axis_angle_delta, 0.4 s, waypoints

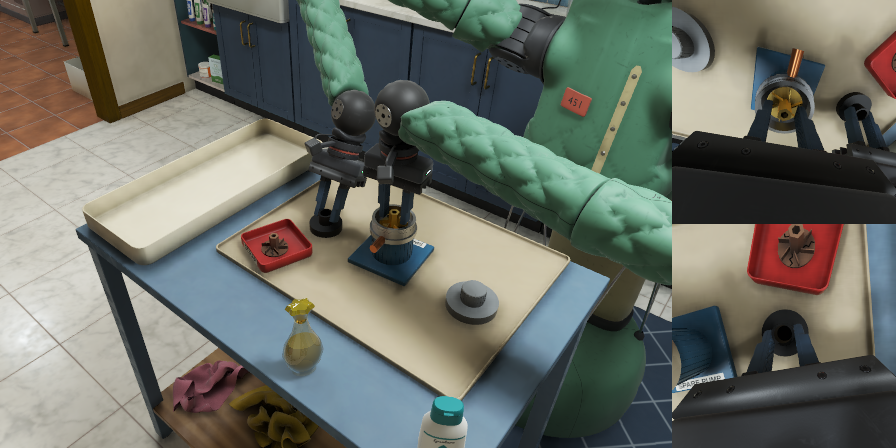R 668 -249 39, 43 12 -89, 26 -97 0, 28. L 632 -93 110, 0 0 -100, 30 -95 0, 32. Camera 1229 475 715, -50 -62 -61, -77 63 -1

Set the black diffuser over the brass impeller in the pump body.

right position: -0.2 0.5 4.2; gripper: 2.4
left position: -0.2 3.2 5.0; rotation: -0.37 -0.84 0.40 3.9; gripper: 6.4
